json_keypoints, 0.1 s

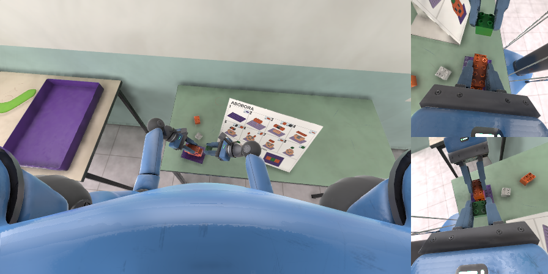R 368 -13 136, 24 75 -61, 95 -31 0, 31. L 389 65 94, -18 -68 -71, -95 30 -5, 31. Base. Camera 90 0 891, 41 0 -91, 0 -100 0
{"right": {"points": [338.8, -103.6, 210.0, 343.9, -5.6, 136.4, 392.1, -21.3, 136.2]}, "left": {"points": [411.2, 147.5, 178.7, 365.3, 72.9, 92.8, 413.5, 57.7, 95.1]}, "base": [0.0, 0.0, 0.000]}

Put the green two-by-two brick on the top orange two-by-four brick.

{"right": {"points": [339.0, -103.6, 209.9, 358.7, -10.4, 136.3, 377.7, -16.6, 136.2]}, "left": {"points": [419.4, 144.9, 179.8, 384.3, 67.2, 94.8, 403.4, 61.2, 94.7]}, "base": [0.2, -0.2, 0.000]}
